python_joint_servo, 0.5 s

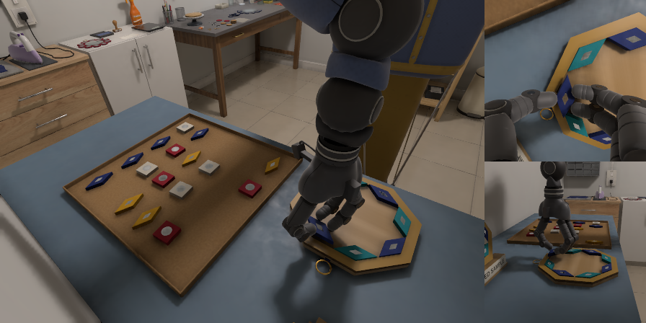R joints 104 21 -118 98 -66 10 18, 777 -53 36, 0 0 -100, -84 54 0, 20, tips 0 -23 159, 15 18 159, -15 20 160. Torso joints 639. Camera 1103 -26 461, -67 -38 -64, -46 89 -5
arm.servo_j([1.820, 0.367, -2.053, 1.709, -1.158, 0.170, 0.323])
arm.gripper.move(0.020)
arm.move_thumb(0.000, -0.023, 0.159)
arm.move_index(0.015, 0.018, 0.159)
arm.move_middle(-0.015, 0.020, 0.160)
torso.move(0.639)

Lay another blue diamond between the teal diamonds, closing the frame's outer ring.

arm.servo_j([1.816, 0.369, -2.051, 1.710, -1.155, 0.165, 0.308])
arm.gripper.move(0.005)
arm.move_thumb(0.000, -0.019, 0.157)
arm.move_index(0.015, 0.016, 0.158)
arm.move_middle(-0.015, 0.017, 0.159)
